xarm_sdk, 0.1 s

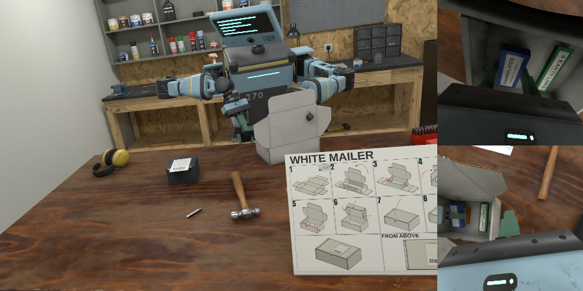R 547 -190 165, 51 24 -83, 40 -92 -1, 0. L 506 46 45, 0 0 -100, 14 -99 0, 46. Base. Camera 1860 -388 633, -93 5 -37, 12 98 -15
right.set_servo_cartesian([547.2, -190.0, 164.6, -179.0, -34.2, 23.0])
right.set_gripper_position(0)
left.set_servo_cartesian([506.4, 45.9, 45.5, 179.8, 0.0, 7.9])
left.set_gripper_position(353)
base.move(0.0, 0.0, 0.0)

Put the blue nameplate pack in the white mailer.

right.set_servo_cartesian([564.3, -205.5, 174.7, -178.8, -47.8, 31.4])
left.set_servo_cartesian([506.6, 46.7, 31.9, 179.6, -0.2, 8.0])
left.set_gripper_position(276)
base.move(0.0, -0.1, 0.0)
